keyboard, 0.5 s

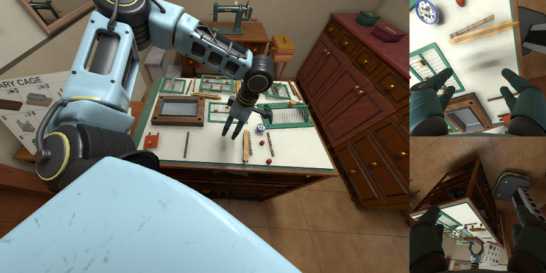R 632 331 35, -36 89 27, -44 9 -89, 112, tips 19 -72 128, 19 72 128, -19 72 128, -19 -72 128. L 109 419 320, -10 99 6, -42 2 -91, 83, tips 19 48 131, 19 -50 131, -19 -51 131, -19 51 131. Base. Head 37 57. Camera 540, 0 84 54, 100 0 0

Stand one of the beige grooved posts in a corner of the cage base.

L> a30 f16 w129 k2 q11 l4 x41 thumb 0 -18 0 index 0 16 0 middle 0 15 0 ring 0 -15 0
